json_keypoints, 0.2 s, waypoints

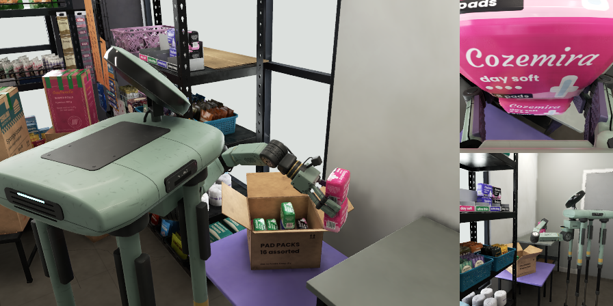R 415 -452 1038, -2 -87 -49, -100 3 0, 87. Base. Camera -609 -634 1641, 81 43 -40, 47 -88 -2
{"arm": {"points": [417.7, -346.7, 1096.0, 468.1, -453.1, 1037.8, 361.5, -450.0, 1037.5]}, "base": [0.0, 0.0, 0.000]}

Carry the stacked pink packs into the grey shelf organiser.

{"arm": {"points": [421.6, -257.2, 1135.2, 465.4, -366.4, 1077.6, 360.4, -357.8, 1077.8]}, "base": [0.2, 0.2, 0.000]}
